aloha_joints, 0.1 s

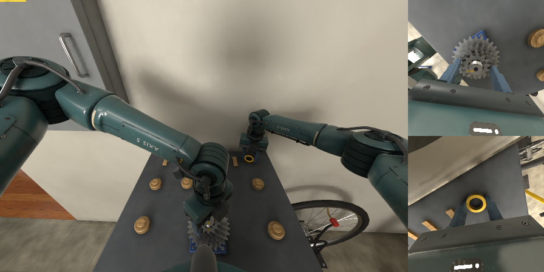R joints 84 27 -97 59 -90 79 -131, 594 -210 14, 1 0 -100, -28 -96 0, 42. L joints 109 10 -110 119 -80 67 -33, 294 -12 83, -1 0 -100, 68 -73 0, 67. Torso joints 415. Base. Head 0 35. Camera 117 0 480, 81 0 -58, 0 -100 0
[1.905, 0.168, -1.915, 2.076, -1.397, 1.165, -0.579, 0.61, 1.466, 0.468, -1.686, 1.029, -1.571, 1.379, -2.287, 0.38, 0.415, 0.000, 0.000, 0.000, 0.000, 0.619]

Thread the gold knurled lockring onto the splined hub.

[1.922, 0.182, -1.891, 2.079, -1.370, 1.186, -0.610, 0.61, 1.485, 0.475, -1.681, 1.045, -1.565, 1.398, -2.329, 0.25, 0.415, 0.000, 0.000, 0.000, -0.001, 0.619]
